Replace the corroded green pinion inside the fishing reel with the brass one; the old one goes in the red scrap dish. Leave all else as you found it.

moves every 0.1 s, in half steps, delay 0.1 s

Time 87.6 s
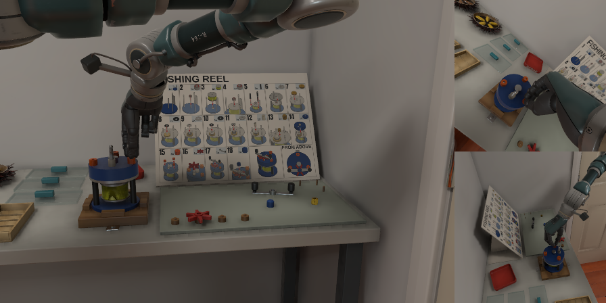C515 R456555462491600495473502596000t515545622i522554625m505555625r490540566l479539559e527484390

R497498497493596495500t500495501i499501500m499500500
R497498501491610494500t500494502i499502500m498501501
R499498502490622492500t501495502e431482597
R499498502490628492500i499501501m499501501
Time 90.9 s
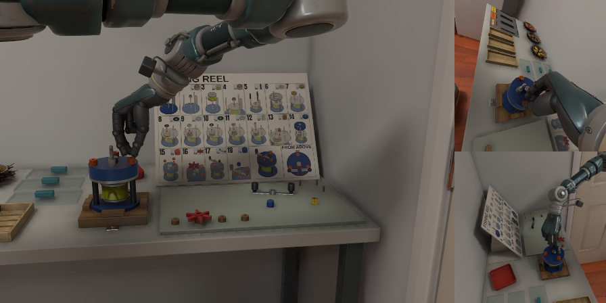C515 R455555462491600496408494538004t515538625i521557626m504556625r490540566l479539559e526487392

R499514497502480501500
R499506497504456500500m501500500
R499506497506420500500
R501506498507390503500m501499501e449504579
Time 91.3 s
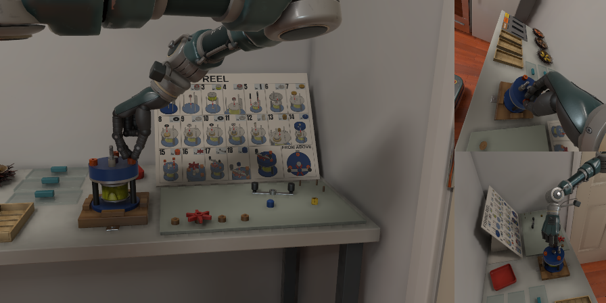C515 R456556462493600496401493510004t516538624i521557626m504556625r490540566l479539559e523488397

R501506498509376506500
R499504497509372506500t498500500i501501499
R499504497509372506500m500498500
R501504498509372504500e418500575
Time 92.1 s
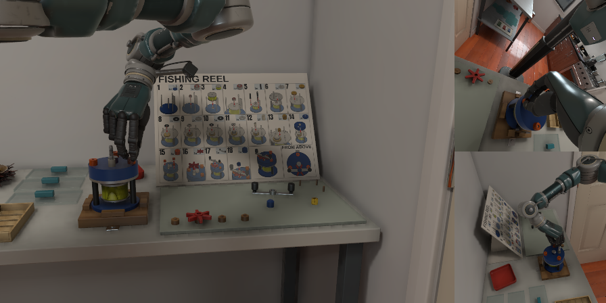C515 R456557462491600496508497400005t515537625i522558626m503557624r490540566l479539559e497488424

R496502499509372504500i499498499m501500500e465454518
R497500497509372504500t497503499i499499499m501499501
R497500497509372504500t497503499m501498502
R497502497509372504500t497504499m501497502
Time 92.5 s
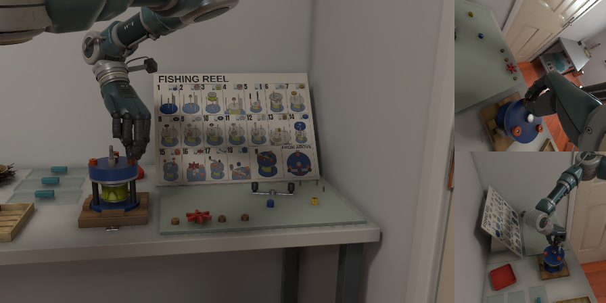C515 R456557463491600496582505443004t514538624i520556625m504556625r490540566l479539559e493480426

R497502497509374504500i501501501m500497502e531474478
R497504497509374504500m500497501
R496504499511372504500t499500501m499499500e561496456
R497504497510372506500t499498501m499501498
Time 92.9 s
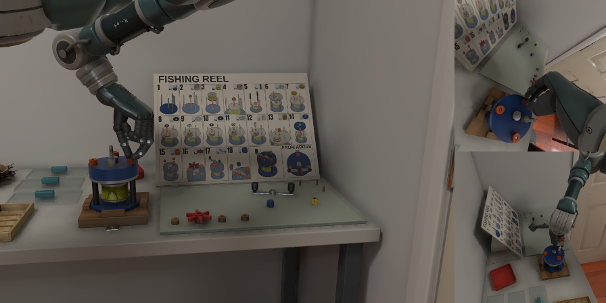C515 R455557462492600495596509527000t513541624i521557626m504553627r490540566l479539559e502476420

R497504497510374506500
R496504494510374506500t500497500m501503499
R496504494510372506500t500495500m502504500
R499504493511374504500t499493500m502505501
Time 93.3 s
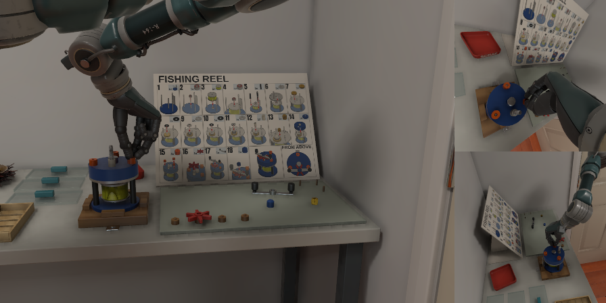C515 R455556462491599495540508591001t514541623i521557626m504556625r490540566l479539559e518479403

R499502493511390504500t499491501
R499502493509406504500t498490502i499499499m499499501
R498502495509418506500t498491503i499498499m499497500
R499500497507444505500t499501501i499496498m499496499
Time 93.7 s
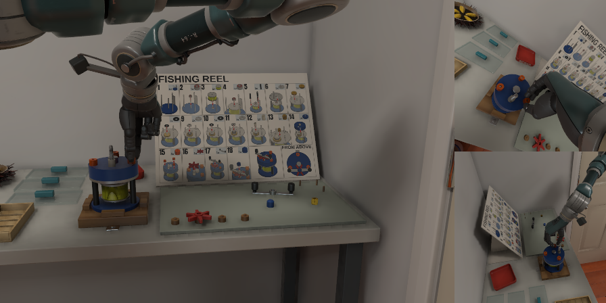C515 R455557462493600495473503596013t513530625i521558626m504558626r490540566l479539559e527483390

R499498497503472503500t500507500i500495498m499495499
R497488497500502500500t500508499i500495499m499495499
R497478497498526499500t501508498i500495499
R497480497497556497500t503511496i500497500e495512513
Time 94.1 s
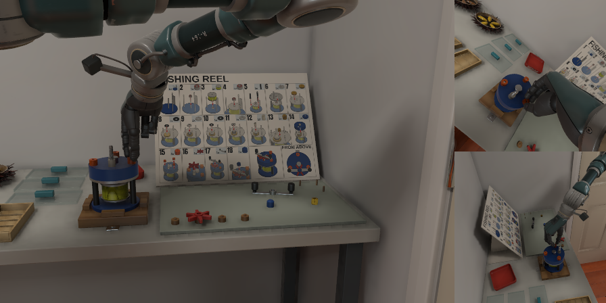C515 R456555462492600495469502595001t512537625i521553624m503553625r490540566l479539559e527483389

R496492499493580495500t501504498i500502501m501502500e481512537
R497500501491598494500t500499500i500504501
R497498503491614494500t499497501m500503500
R499498502492624493500
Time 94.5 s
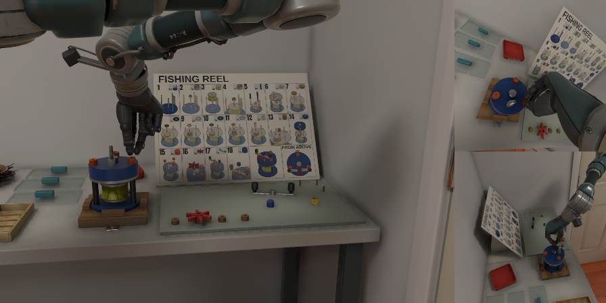C515 R456554462491599495533508594000t513540623i521556625m504555625r490540566l479539559e521484400

R500498500490628492500e417488598
R500498500490628492500
R498498499489628491500
R500500496488628493500e421488563
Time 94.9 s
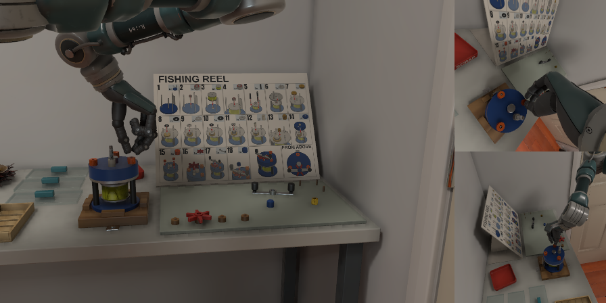C515 R456554463491600496594510533002t513539624i521557625m504555625r490540566l479539559e506483417

R501500496488628493500e429470549
R501496498490628492500e443474535
R499496497490628494500e452486528
R499496497490628494500e472496515
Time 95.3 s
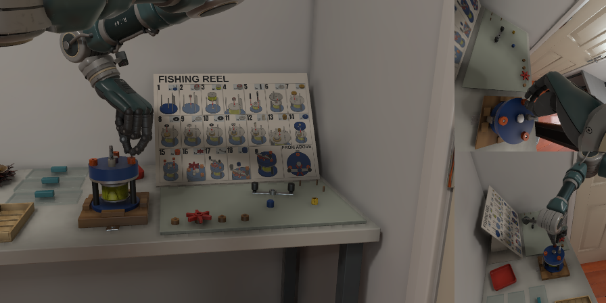C515 R456554462492600496585505447002t513539624i521557625m504555625r490540566l479539559e494479425

R501498496490628494500
R500500494490628494500
R500500496491628494500
R498498495491628494500e543516474
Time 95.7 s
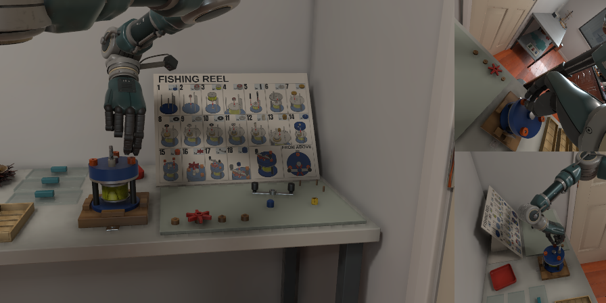C515 R456554462492600496511497401002t513539624i521557625m504555625r490540566l479539559e495482425

R498500495491626496500
R498498495491626496500
R498500495491628494500
R496498494491628494500
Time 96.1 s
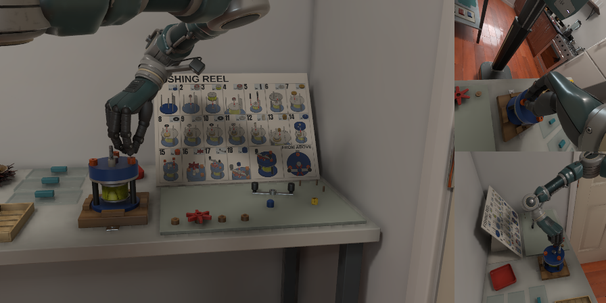C515 R456554462492600495430491429002t513539624i521557625m504555625r490540566l479539559e508484415

R496498494491628494500
R495500496491624494500
R495502496493614495500
R495504496495604496500
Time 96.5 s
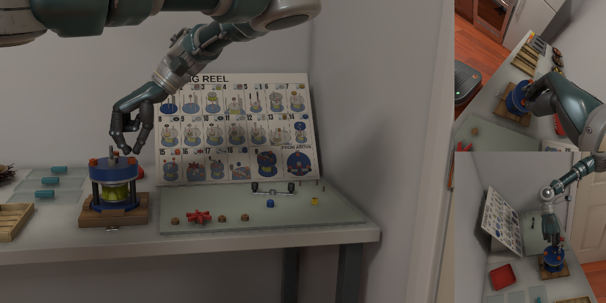C515 R456554462493600494401493508002t513539624i521557625m504555625r490540566l479539559e522484398

R494500498498570499500
R494498498
R496498499500506500500
R497500497
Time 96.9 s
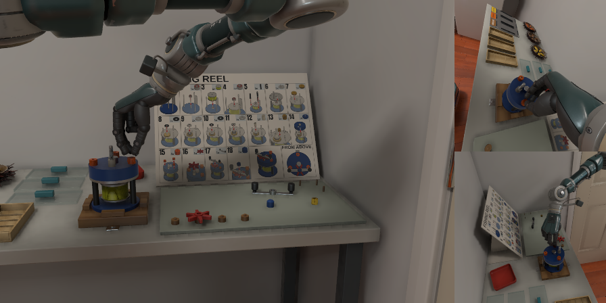C515 R456555462491600495408494538002t513539624i521557625m504555625r490540566l479539559e526484392

hold
hold
hold
hold
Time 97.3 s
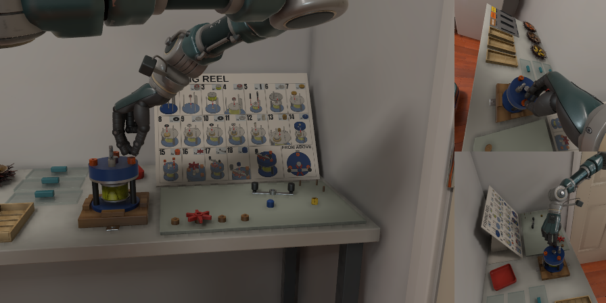C515 R456555462492600495408494538002t513539624i521557625m504555625r490540566l479539559e526484392

R497508497
R499516497500496500500
R500514496502480501500
R500508496504456501500t500499501m500500501e484502528
R499508497507420503500t500497502m501500501e468504554
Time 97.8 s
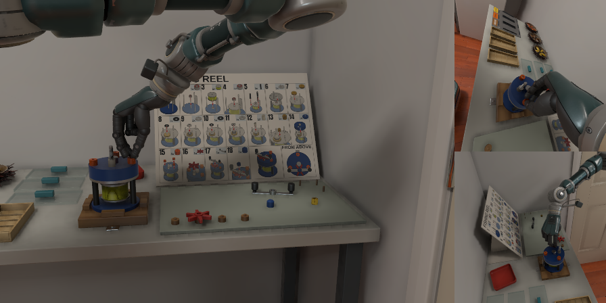C515 R456556461492600496405493530001t513540623i521557625m503556625r490540566l479539559e524484395

R500508500509390504500t500494502e447506578
R500508500509376504500t499491502e432508589
R500508500509374506500t498489502
R500508500509372506500t497487502
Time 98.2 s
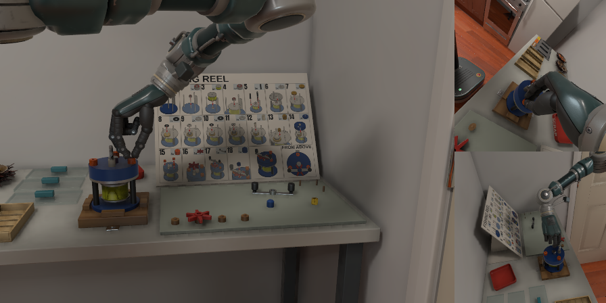C515 R456556461492600496410491458001t515540624i521557625m504556626r490540566l479539559e512485411

R501508498509372506500t497486502
R499504497509372504500t498491501m499501499
R501500498511374504500t500505499i501500500e434490547
R501500498509372504500t500510499i501498500m499502500
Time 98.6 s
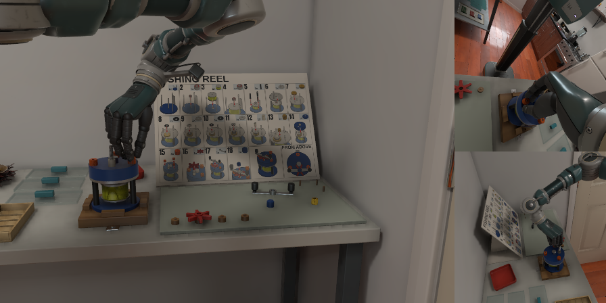C515 R456557462491600496476494403015t512527626i521558626m504555625r490540566l479539559e498485423

R500498500509372504500t500510498i501496499
R498498499509372504500i500495499m500501501
R498498499509374504500t501508498m501499501e488472504
R498498499511374504500t502511497i498496498m502497501
